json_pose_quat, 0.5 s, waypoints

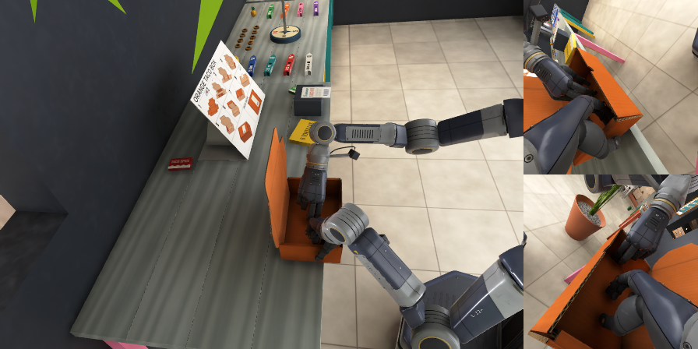R 598 66 20, 20 9 -98, -31 95 2, 34, tips 15 23 124, 24 75 126, 6 70 125, -10 40 66, -22 39 60. L 530 208 33, 29 31 -90, -30 93 22, 25, tips 16 -30 124, 24 -71 125, 6 -68 124, -10 -41 61, -22 -40 55. Base. Camera 354 710 874, 37 -60 -70, -90 -42 -12
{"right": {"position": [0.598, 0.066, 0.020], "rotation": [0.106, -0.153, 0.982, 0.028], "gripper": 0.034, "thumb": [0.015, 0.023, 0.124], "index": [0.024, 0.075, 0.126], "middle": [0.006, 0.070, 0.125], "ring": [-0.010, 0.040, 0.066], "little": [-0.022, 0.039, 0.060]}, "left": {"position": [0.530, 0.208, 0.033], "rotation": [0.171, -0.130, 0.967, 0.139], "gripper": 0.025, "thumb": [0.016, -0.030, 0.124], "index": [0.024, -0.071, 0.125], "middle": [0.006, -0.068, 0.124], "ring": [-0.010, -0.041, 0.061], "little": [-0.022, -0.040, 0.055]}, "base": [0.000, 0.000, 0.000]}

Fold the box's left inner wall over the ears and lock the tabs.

{"right": {"position": [0.597, 0.063, 0.004], "rotation": [0.104, -0.156, 0.982, 0.009], "gripper": 0.032, "thumb": [0.015, 0.024, 0.124], "index": [0.025, 0.071, 0.126], "little": [-0.021, 0.039, 0.059]}, "left": {"position": [0.532, 0.209, 0.039], "rotation": [0.178, -0.142, 0.970, 0.081], "gripper": 0.006, "thumb": [0.017, -0.051, 0.116], "index": [0.023, -0.059, 0.123], "middle": [0.005, -0.059, 0.121], "ring": [-0.010, -0.042, 0.059], "little": [-0.021, -0.040, 0.054]}}
